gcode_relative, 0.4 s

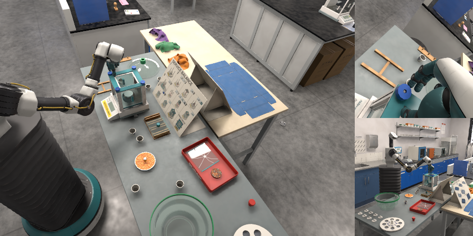R 578 -258 244, 0 0 -100, 68 73 0, 35, tips 15 21 124, 23 71 126, 6 72 125, -10 40 66, -21 39 59. Base. Camera -341 -912 1123, 63 16 -76, 31 -95 6

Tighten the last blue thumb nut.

G91 G1 X-8.9 Y9.0 Z0.6 A0.0 B0.0 C0.0 S33.7
M100 (thumb) -0.9 0.6 0.0
M100 (base) 0.2 -0.2 0.0
